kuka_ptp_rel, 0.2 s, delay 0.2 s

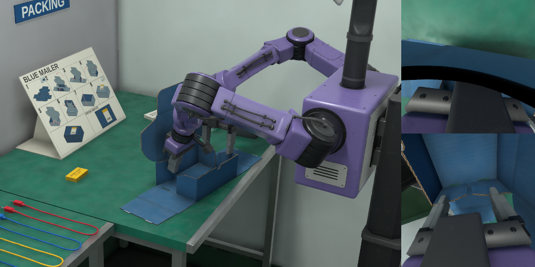R joints 106 29 69 103 -53 -88 14, 465 -64 91, 1 0 -100, 99 -14 1, 82. L joints 117 27 47 104 -73 -52 78, 538 94 59, 30 -12 -95, -14 -99 8, 0. Torso joints 706. Base. Camera -329 1572 929, 43 -81 -40, -88 -48 4

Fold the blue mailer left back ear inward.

R: GRIP(82.3)
